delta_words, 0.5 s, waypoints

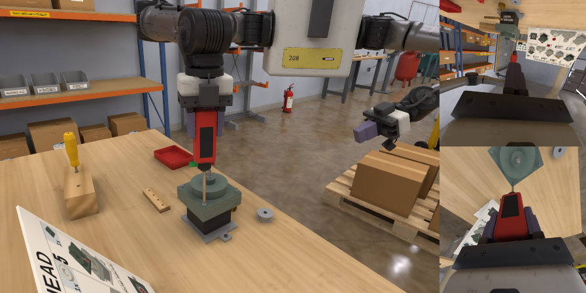R -26 176 480, 0 100 -1, 97 0 24, 42. L 370 236 628, -88 43 -22, 24 0 -97, 0. Base. Camera 467, 1 41 91, 100 -2 0

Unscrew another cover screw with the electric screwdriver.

R down 10 away 2 tipaway 0 close 10 L right 1 away 1 tipaway 0 open 1 B500500500
